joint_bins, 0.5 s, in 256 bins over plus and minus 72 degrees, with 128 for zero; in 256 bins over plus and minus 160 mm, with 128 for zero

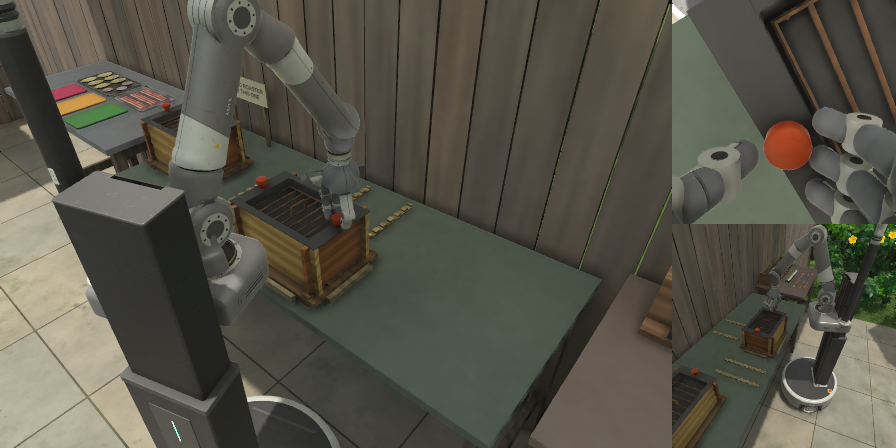R joints 19 16 -3 128 -9 41 -74, 440 -147 238, 0 0 -100, 76 65 0, 38, tips 0 -32 176, 30 29 178, 0 29 178, -30 29 178. Torso joints 826. Base. Camera -545 -602 1016, 72 35 -59, 41 -91 -4

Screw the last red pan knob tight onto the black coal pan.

130 128 130 128 127 128 118 41 128 135 128 128 124 128 128 121 128 128 121 128 128 128 128 128
